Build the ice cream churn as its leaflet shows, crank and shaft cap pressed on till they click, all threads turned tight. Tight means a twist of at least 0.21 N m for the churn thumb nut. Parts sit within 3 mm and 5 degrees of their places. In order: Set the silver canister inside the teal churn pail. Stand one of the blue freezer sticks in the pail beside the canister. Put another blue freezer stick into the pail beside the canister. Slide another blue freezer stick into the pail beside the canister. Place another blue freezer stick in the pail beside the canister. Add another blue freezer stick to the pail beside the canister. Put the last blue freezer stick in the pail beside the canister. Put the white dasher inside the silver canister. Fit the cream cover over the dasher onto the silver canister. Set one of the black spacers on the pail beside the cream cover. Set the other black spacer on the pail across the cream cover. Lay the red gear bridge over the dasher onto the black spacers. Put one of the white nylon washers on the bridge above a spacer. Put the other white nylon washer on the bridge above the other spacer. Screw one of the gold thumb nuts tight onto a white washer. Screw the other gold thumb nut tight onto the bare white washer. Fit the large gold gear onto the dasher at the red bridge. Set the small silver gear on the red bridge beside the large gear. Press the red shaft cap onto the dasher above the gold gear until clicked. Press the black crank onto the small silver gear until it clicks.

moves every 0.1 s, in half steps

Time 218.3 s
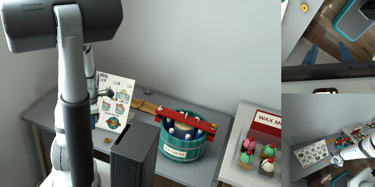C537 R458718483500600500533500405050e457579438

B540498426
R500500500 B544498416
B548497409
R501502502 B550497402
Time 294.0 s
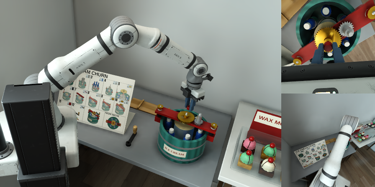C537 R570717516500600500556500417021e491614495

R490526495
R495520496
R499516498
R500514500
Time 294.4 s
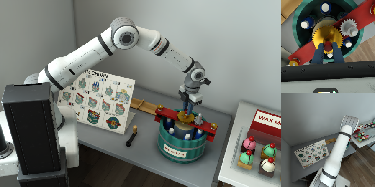C537 R568722515500600500556500417021e491615495

R500508500
hold
hold
R500506500
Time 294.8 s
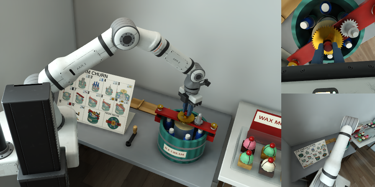C537 R568723515500600500556500417021e492616495

R498512501
R498514501
R500516500
R500522500
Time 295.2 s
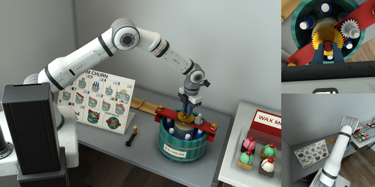C537 R568724515501600501556500417021e492616495

R500526500498500501500
hold
hold
R500518500
R500510500
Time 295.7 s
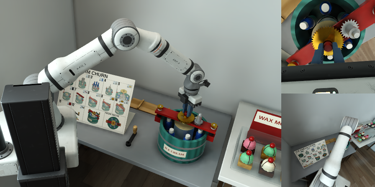C537 R568724515501600500556500417021e492617495

R500500500
R499494498
R499492498
hold
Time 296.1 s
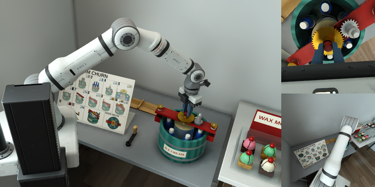C537 R568724515500600500556500417021e492616495

hold
hold
R500504500
R500508500500500500513
hold
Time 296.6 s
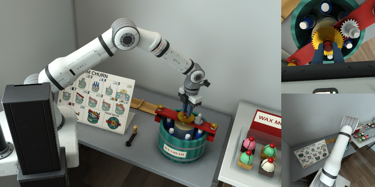C537 R568724515500600500556500417023e492616495

hold
hold
hold
hold
R498472501
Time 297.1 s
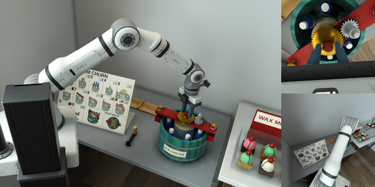C537 R568724515500600500556500417034e492617495

R493446500500498500516
R465440500500492500500
R433456498500484500500
R410488498500478500500
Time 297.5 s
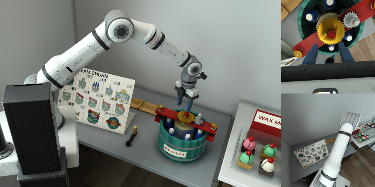C537 R561714515501600500561500421050e485607494

R397518496500474500500
R393532496500472500500
R393532496500472500500
R393532496499474503500
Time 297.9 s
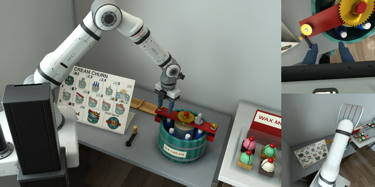C537 R539719514501600500575499434050e474596494

R395534495499474503500
R397540496500472500500
R400546497500472500500
R409560496501472502500
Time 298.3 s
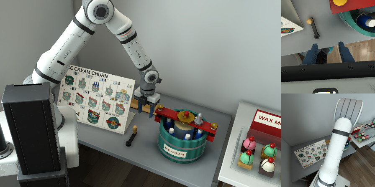C537 R516728513501600500587499451050e468592495

R421574496499472503500
R436588499498482501500
R451596499500494500500
R468602498
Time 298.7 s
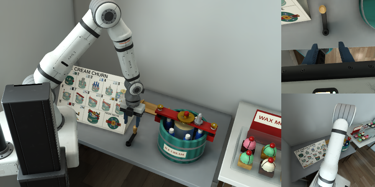C537 R502746512500600500593500463050e475600501

R483600499
R493582500
R498560501
R500530500
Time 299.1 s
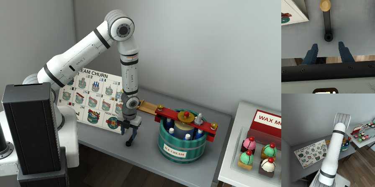C537 R500764512500600500593500463050e487614506

R500510500
R500500500
hold
R500502500
